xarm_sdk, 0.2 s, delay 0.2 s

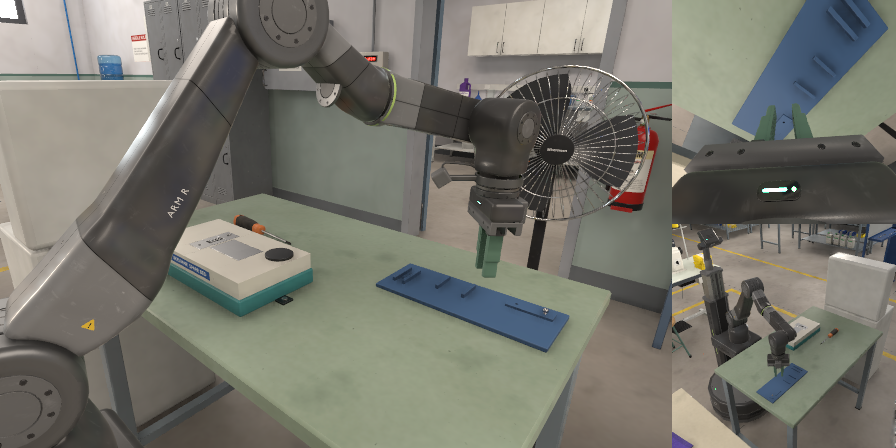R 650 -214 80, 0 1 -100, 74 67 0, 22. Base. Camera 20 -451 371, 70 63 -33, 67 -74 1
arm.set_servo_cartesian([650.2, -213.6, 79.8, 179.9, -0.3, 132.0])
arm.set_gripper_position(173)
base.move(0.0, 0.0, 0.0)

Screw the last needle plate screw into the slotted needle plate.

arm.set_servo_cartesian([679.7, -291.6, 64.4, 180.0, 0.0, 142.4])
